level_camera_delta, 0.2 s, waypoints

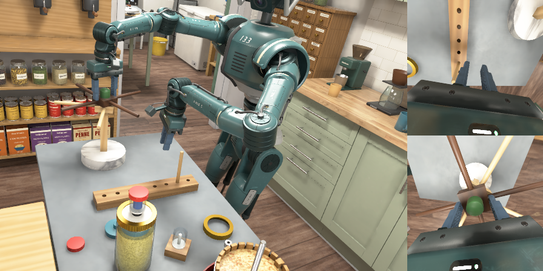R -272 454 1075, 1 100 0, -66 1 -75, 60. L -42 552 967, -12 99 6, -37 -10 92, 27. Base. Camera 1518, 7 46 89, 99 -16 0

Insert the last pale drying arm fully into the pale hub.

R500497500500501500489 L512493485504496482500 B500500500
